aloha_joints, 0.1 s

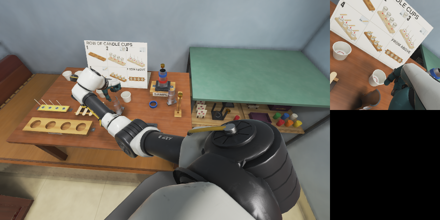R joints 45 -8 53 -38 -80 61, 638 -236 159, 0 0 -100, 56 -83 0, 36, tips 15 11 124, 15 82 125, 6 43 74, -10 40 66, -22 39 60. Torso joints 445. Base. Head -45 52. Camera 47 -55 721, 44 -43 -79, -70 -71 0
[0.786, -0.144, 0.931, -0.665, -1.399, 1.072, 0.38, 0.015, 0.011, 0.124, 0.015, 0.082, 0.125, 0.006, 0.043, 0.074, -0.010, 0.040, 0.066, -0.022, 0.039, 0.060, 0.445, 0.000, 0.000, 0.000, -0.780, 0.904]

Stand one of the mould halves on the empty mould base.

[0.781, -0.140, 0.906, -0.665, -1.374, 1.087, 0.39, 0.015, 0.011, 0.124, 0.015, 0.083, 0.125, 0.006, 0.043, 0.074, -0.010, 0.040, 0.067, -0.021, 0.039, 0.060, 0.445, 0.000, 0.000, 0.001, -0.780, 0.904]
